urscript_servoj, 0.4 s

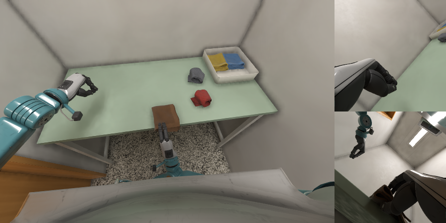R joints 9 6 -69 63 -130 -85 132, 372 0 826, 99 13 -7, 7 2 100, 35, tips 16 20 124, 21 71 126, 4 70 125. L joints 10 55 -13 127 21 -43 37, 513 275 968, 50 -12 -86, -83 20 -52, 0, tips 14 -39 123, 22 -48 125, 4 -49 125. Torso joints 309. Base. Head -5 58. Camera 136 -6 1350, 53 -5 -85, -9 -100 0
servoj([0.1551, 0.1001, -1.2032, 1.1016, -2.2605, -1.4915, 2.3076]) # right
rq_move(162) # right
set_thumb([0.016, 0.020, 0.124]) # right
set_index([0.021, 0.071, 0.126]) # right
set_middle([0.004, 0.070, 0.125]) # right
servoj([0.1707, 0.9650, -0.2311, 2.2208, 0.3740, -0.7469, 0.6454]) # left
rq_move(255) # left
set_thumb([0.014, -0.039, 0.123]) # left
set_index([0.022, -0.048, 0.125]) # left
set_middle([0.004, -0.049, 0.125]) # left
set_torso([0.309])
set_base([0.000, 0.000, 0.0000])
set_head([-0.0860, 1.0137])

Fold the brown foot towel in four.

servoj([0.1586, 0.0933, -1.2041, 1.0818, -2.2603, -1.5001, 2.3176]) # right
rq_move(199) # right
set_thumb([0.015, 0.025, 0.124]) # right
set_index([0.021, 0.061, 0.126]) # right
set_middle([0.004, 0.062, 0.125]) # right
set_thumb([0.014, -0.042, 0.122]) # left
set_index([0.022, -0.050, 0.125]) # left
